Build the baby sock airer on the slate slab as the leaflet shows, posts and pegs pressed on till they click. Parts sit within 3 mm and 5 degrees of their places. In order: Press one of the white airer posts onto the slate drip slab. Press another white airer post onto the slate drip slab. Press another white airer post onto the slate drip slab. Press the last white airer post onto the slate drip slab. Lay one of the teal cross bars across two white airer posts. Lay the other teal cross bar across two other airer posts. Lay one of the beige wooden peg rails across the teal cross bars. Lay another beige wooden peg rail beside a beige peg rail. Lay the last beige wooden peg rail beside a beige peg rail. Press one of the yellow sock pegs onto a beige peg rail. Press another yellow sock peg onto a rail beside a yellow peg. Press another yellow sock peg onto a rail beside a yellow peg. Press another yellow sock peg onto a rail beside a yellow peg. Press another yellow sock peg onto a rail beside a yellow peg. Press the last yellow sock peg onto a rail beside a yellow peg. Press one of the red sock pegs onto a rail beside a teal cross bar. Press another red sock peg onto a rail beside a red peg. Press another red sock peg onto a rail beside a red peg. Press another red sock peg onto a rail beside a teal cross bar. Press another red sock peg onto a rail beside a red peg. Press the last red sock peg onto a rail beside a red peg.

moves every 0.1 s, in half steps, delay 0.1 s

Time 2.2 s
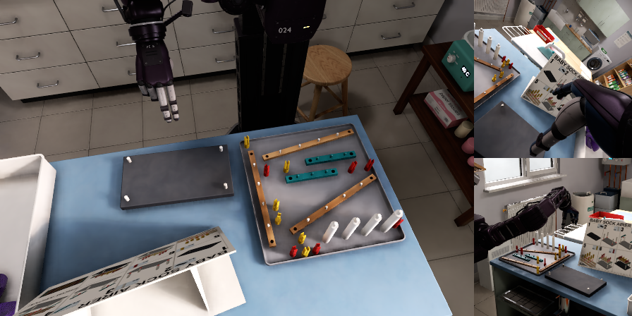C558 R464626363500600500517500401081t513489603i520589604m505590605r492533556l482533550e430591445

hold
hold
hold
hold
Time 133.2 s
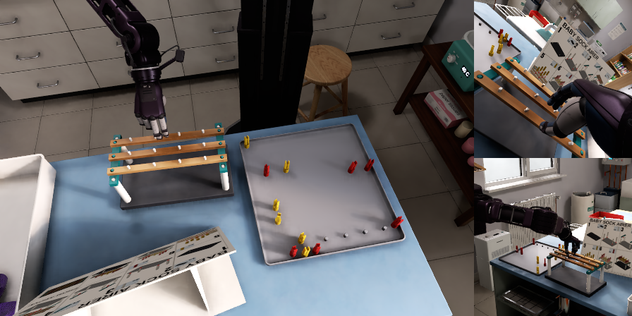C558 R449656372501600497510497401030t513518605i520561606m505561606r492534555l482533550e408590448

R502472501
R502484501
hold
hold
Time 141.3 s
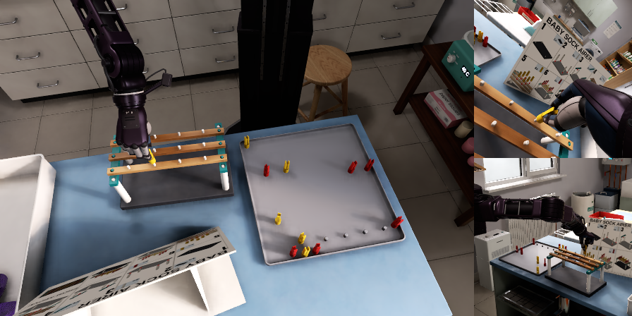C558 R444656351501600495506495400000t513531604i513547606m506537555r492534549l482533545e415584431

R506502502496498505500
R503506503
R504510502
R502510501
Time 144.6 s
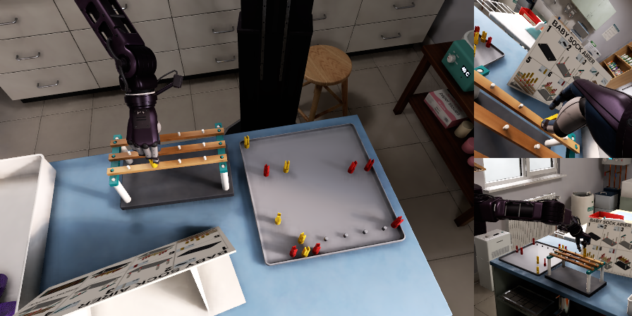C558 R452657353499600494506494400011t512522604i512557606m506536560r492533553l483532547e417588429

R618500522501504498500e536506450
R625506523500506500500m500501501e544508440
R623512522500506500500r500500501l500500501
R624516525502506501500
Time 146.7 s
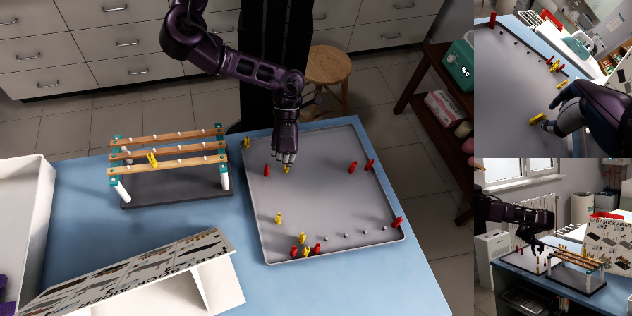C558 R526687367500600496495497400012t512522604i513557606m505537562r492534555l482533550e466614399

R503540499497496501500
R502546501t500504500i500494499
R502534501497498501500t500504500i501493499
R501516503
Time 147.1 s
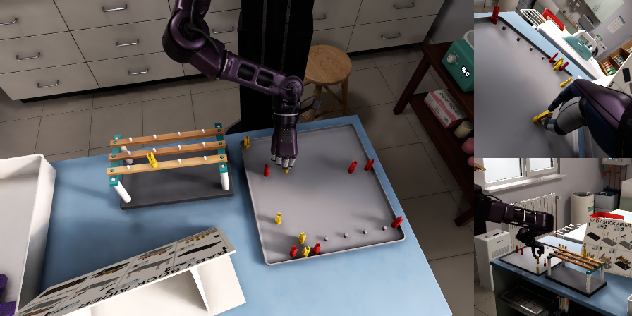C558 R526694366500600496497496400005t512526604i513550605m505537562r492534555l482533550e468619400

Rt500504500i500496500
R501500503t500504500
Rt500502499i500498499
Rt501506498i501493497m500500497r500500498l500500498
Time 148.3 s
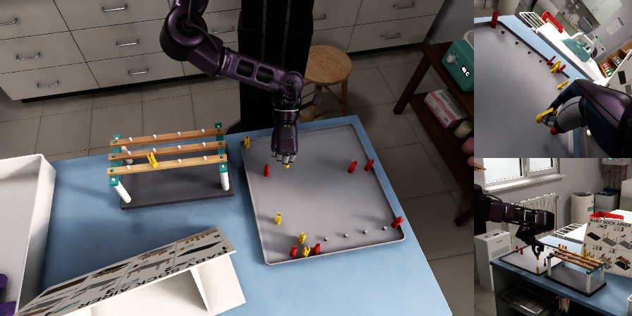C558 R525684366500600495497495400000t513529604i514546605m505537556r491534551l482533546e464610398

R437398496e434396499
R417406497502498501500e418408516
R403420495502496501500e404426534
R395432494m500500499r500501499l500501499e396438548
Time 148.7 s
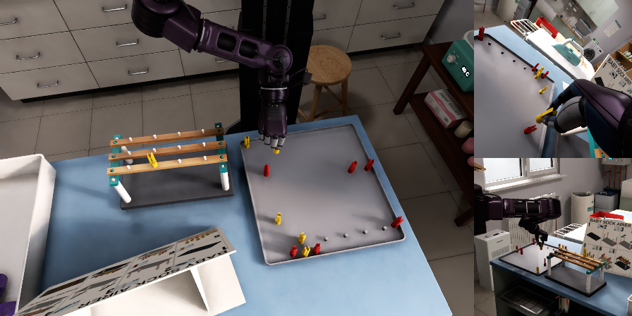C558 R513666365500600495498495400000t513529604i514546605m506537555r492534550l482533545e449593400

R388444493500496500500
R384452494500496500500
R382458493500496500500
R382464493502496501500
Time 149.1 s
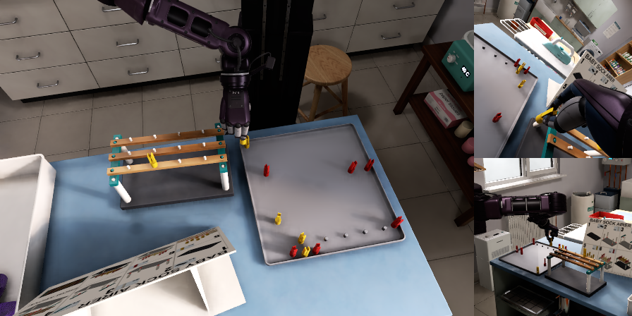C558 R491655364500600495501495400000t513529604i514546605m506537555r492535549l482534544e430585414

R379470494502496501500
R376478493502496501500
R377486493500496500500
R378496491
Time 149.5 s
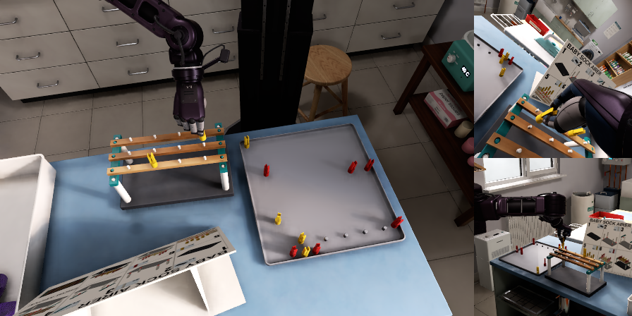C558 R467650362500600496504496400000t512529604i514546605m506537555r492535549l482534544e416582430

R388508493499496502500
R407520495e477520547
R435528495e487524527
R462530498
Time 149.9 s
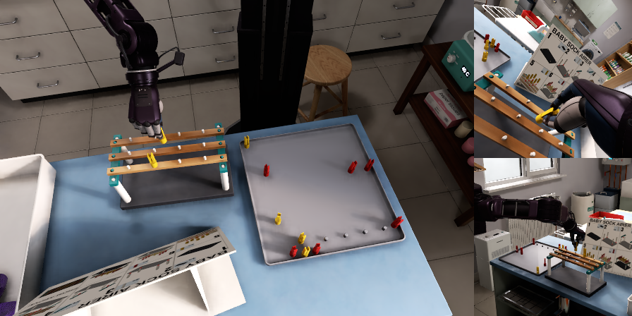C558 R447652361500600496506496400000t512529604i514546605m506537555r492535549l482534544e411585440

R483524500
hold
R502504501
hold
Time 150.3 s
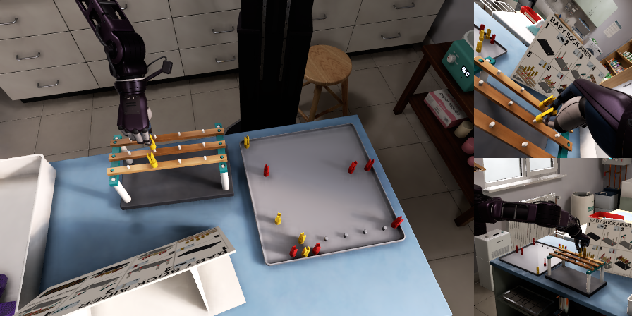C558 R443656361500600496506496400000t512529604i514546605m506537555r492535549l482534544e411587440

hold
R504500502500498500500
hold
R504500502
R504504502
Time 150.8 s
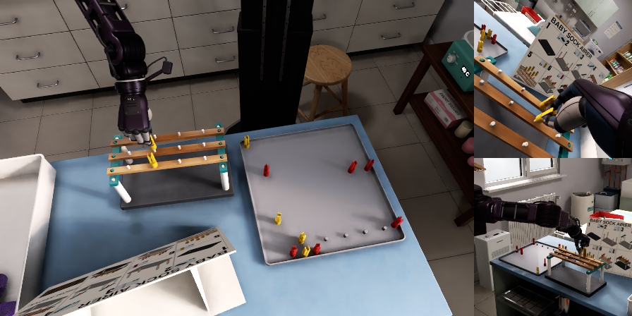C558 R443656361500600496507496400000t512529604i514546605m506537555r492535549l482534544e411587440

R502508501
R502510501
R502510501
R504512502
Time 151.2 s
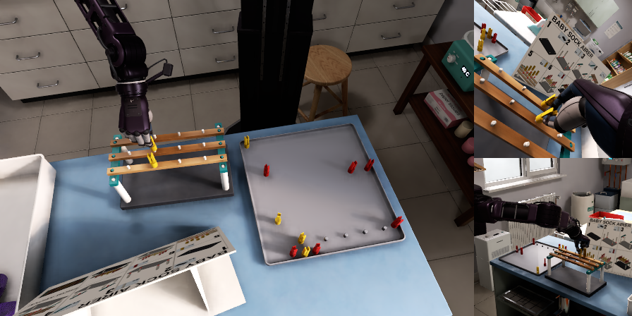C558 R443658361500600496507496400000t512529604i514546605m506537555r492535549l482534544e411587440

R504512502
R502510501
R502510501
R502510501
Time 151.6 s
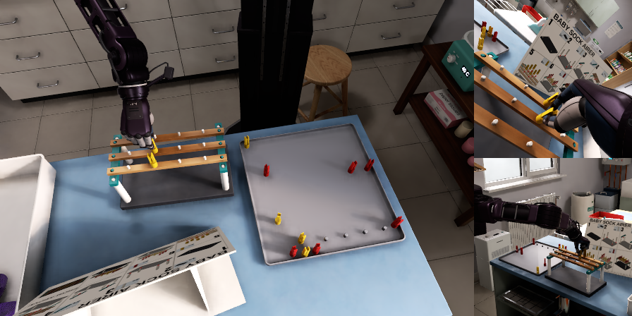C558 R443660361500600495507495400000t512529604i514546605m506537555r492535549l482534544e411588439

R502514501
R502516501
R502516501
R502514501
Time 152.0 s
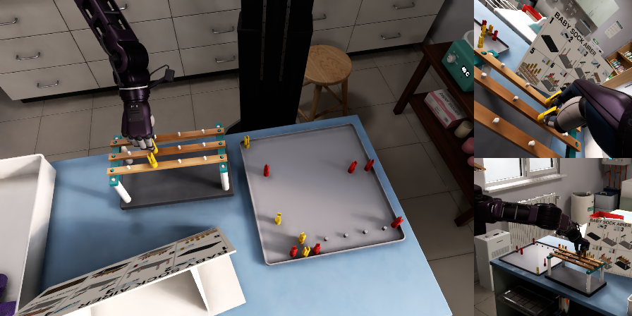C558 R443662361500600495507495400000t512529604i514545605m506537555r492535549l482534544e412589439

R502518501
R502522501
R500526500
R501502498500500500500
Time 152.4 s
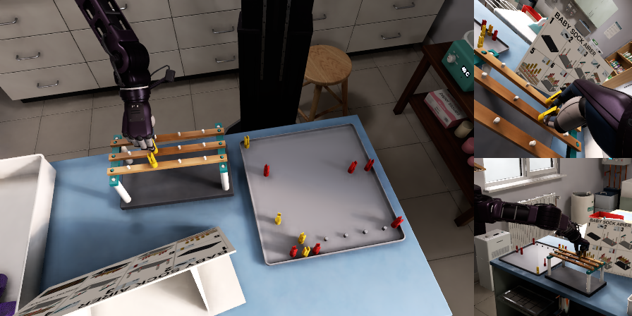C558 R443662361500600494507494400000t512530604i514545605m506537555r492535549l482534544e412590438

R501502498502500501500
hold
hold
hold
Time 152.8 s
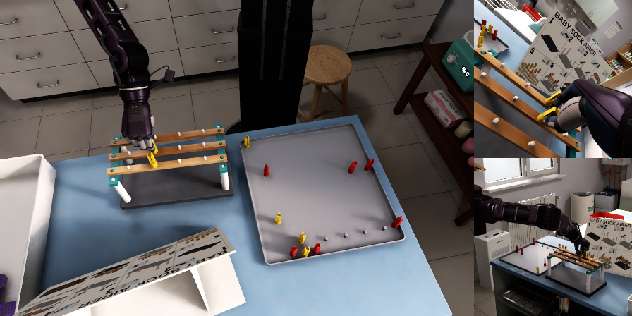C558 R443662361500600495507495400000t512529604i514545605m506537555r492535549l482534544e412590439

hold
R502502501t501505499i501496499r500501500
R502500501t500502500i500499500
R502496501t500499500i500501500r500499500
R502494501t500497500i499503500r500499500
R502488501t500495500i499505500
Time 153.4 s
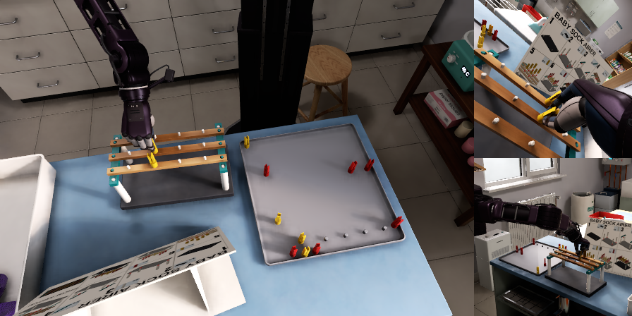C558 R443661361500600495507495400002t512527604i514547605m506537555r492534549l482534544e412589439

R506482500t500492500i499510500m500499503r500500503l500500502
R520474499500498500500t500496500m500498504l500499503
R538470498500496500500m500498504r500499503
R565468499500492500500m500499503r500499503l501498503
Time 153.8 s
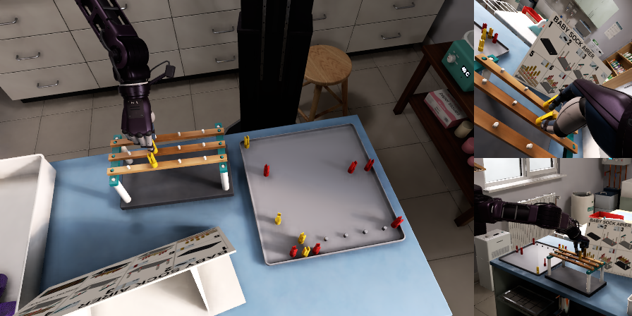C558 R446657360500600495508495400012t512521604i513556605m506535558r492534552l482533546e412588439

R592468501500488500500l501499502
R613468509500484500500m500500502r500500502e524484456
R621476521502482501500l500500501
R621486536502482501500m500501501r500500501
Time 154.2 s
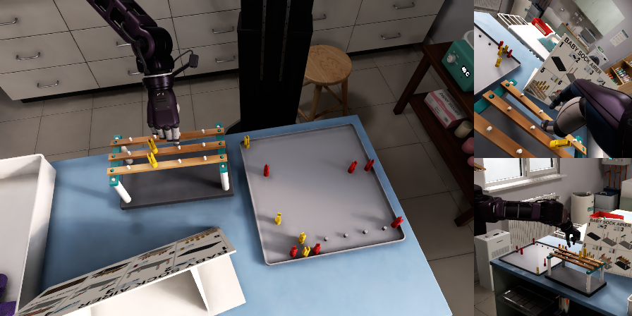C558 R465652362500600495517495402012t512522604i513557605m506535561r492533554l482532549e416585431

R619500548501482498500r500500501
R609516562501482498500m500501501l500501501
R599534569500484500500e527528459
R585556573500486500500
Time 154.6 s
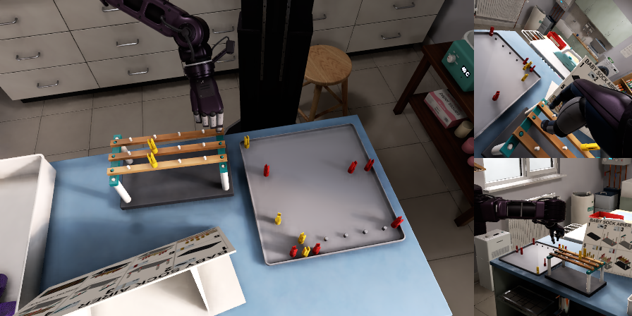C558 R486654372501600496529496404012t512522604i513557605m506536562r492533555l482533550e421589423

R572574572500486500500
R553592565501488498500
R541602553501492498500e525578486
R526600537500496500500
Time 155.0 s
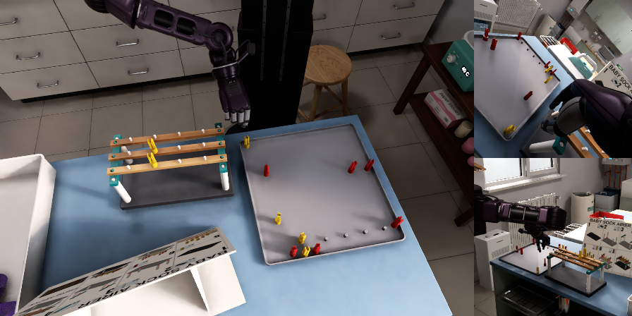C558 R497670385502600496536496407012t512522604i513557605m506536562r492533555l482533550e426602419

R517592522500496500500
R508576512
R504558506
R503530503
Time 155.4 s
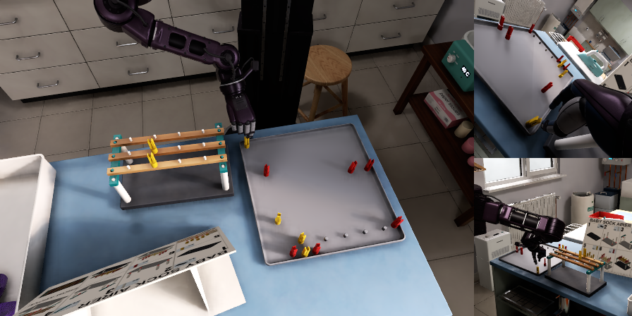C558 R499686388502600497537496407012t512522604i513557605m506536562r492533555l482533550e429613419

hold
R502500501
hold
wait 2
R500520500500498500500t500505500i500495500
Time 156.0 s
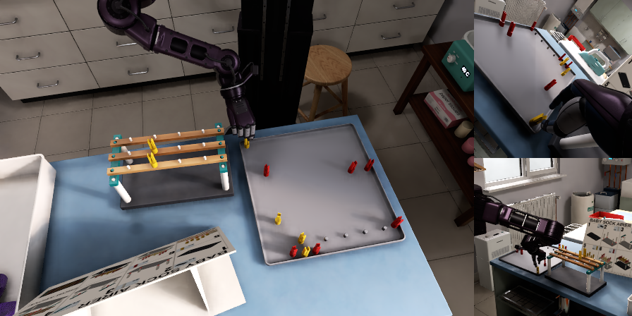C558 R499687388502600496537496407012t512522604i513557605m506536562r492533555l482533550e429614419

R500540500e509518499
R500546500499496502500t500505500i500495500
R502532501t501504500i501495500
R502516501t500504500i500495500
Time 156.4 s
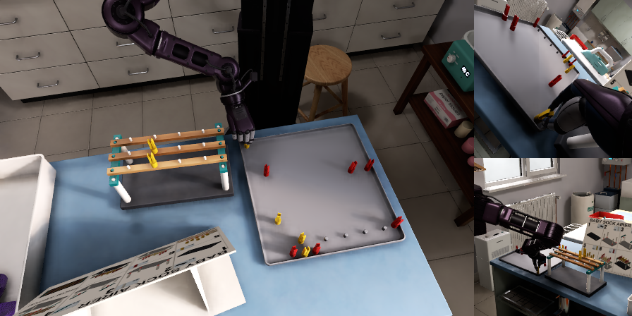C558 R499694387501600496539496408004t512527604i513551605m506536562r492533555l482533550e431617419

Rt500504500i500495500
Rt500504500i501495500
Rt500501499i500497499
Rt501505498i501494497m499500499r500501499l500500499
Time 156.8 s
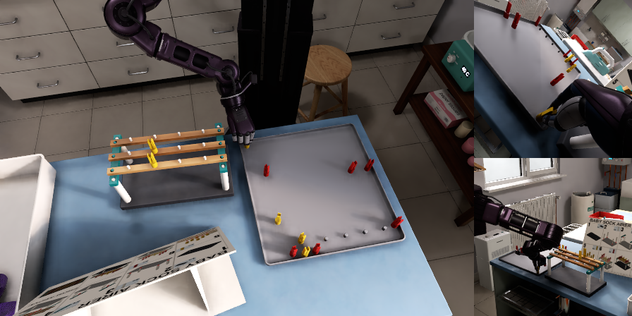C558 R499695387501600496539496408000t512530605i513547606m506536562r492533555l482533550e431618419

Rt501508497i501492497m500500497r500500498l500500498
Ri501493498r500500497l501500498
R502490501m500500497l501500498
R502472501m500500497r500500498l501500498
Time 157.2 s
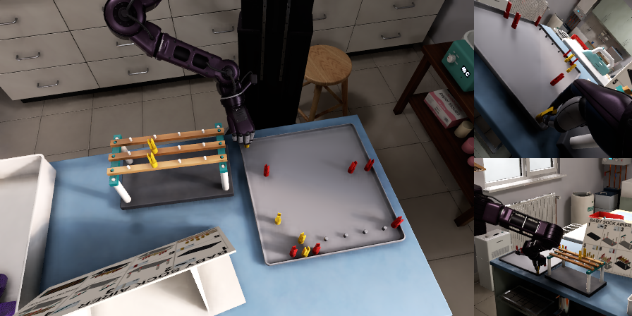C558 R499695387501600496539496408000t513530604i513547606m506536559r492534552l483533548e431617419

R502446501r500500498l500500498
R502422501
R500402500m500500498r500501498l500500498e478436495
R494388498e475422498
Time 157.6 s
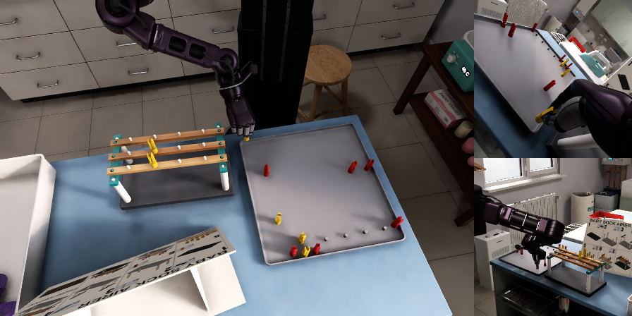C558 R499681387501600496539496408000t513530604i513547606m506536556r492534550l482533546e428610419

R481386494500504500500e468416511
R463388489500506500500t501507498m500501499r499501499l500501499e461414527
R441400485500510500500
R420414478500514500500
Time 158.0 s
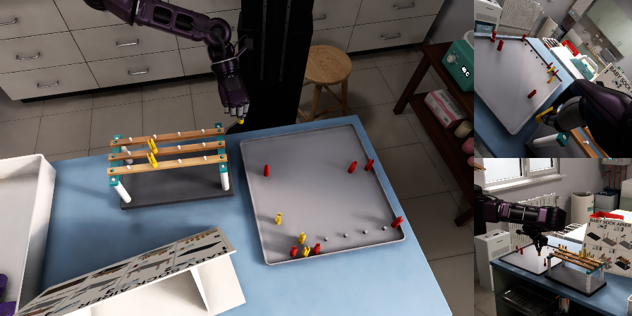C558 R492661385501600495536495407000t513530604i513547606m506537555r491535549l482534544e421594424

R405436474500516500500
R395454470502518501500
R388472467502520501500
R386486467500520500500e471490572
